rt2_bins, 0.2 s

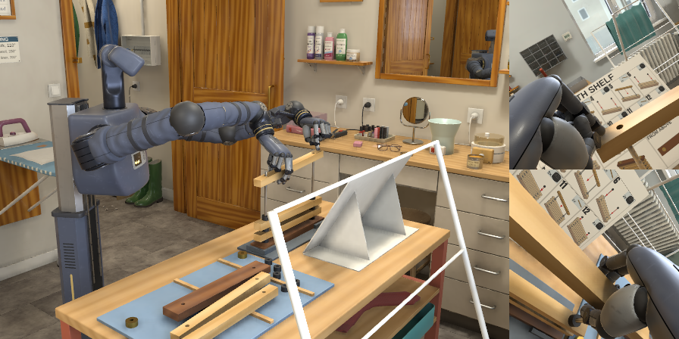R 599 -96 214, -10 -17 -98, 86 -51 0, 16, tips 14 33 123, 23 66 124, 6 62 124, -10 42 58, -22 40 52. L 716 95 275, 24 -54 -80, -56 60 -57, 0, tips 21 -44 80, 17 -47 124, 6 -44 74, -10 -40 66, -22 -39 60. Base. Camera 760 -1720 687, -14 96 -26, 99 14 0

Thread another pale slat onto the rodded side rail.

0 136 140 129 130 127 128 193 128 127 128 129 125 128 128 128 128 129 127 131 128 128 131 128 128 128 128 128 128 255 128 128 128 128 128 128 128 128 128 128 128 128 128 128 128 128 128 128
